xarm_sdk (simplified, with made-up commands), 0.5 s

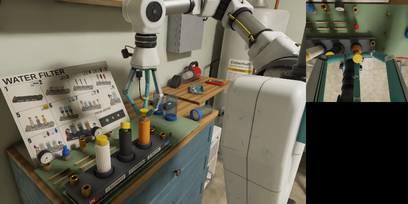R 384 -17 170, 6 -3 -100, -39 -92 0, 22, tips 0 -16 199, 16 10 199, -15 9 199. Base. Camera -37 363 433, 66 -65 -38, -70 -71 2
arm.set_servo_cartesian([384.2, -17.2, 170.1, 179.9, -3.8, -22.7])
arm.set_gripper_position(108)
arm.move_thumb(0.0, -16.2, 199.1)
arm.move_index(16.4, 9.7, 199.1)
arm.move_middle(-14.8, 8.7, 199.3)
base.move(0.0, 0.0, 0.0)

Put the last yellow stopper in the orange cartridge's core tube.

arm.set_servo_cartesian([384.5, -16.4, 150.1, 179.1, -3.7, -22.6])
arm.set_gripper_position(37)
arm.move_thumb(0.0, -5.7, 196.2)
arm.move_index(3.4, 1.4, 194.9)
arm.move_middle(-1.0, 0.6, 194.3)
base.move(0.1, 0.0, 0.0)
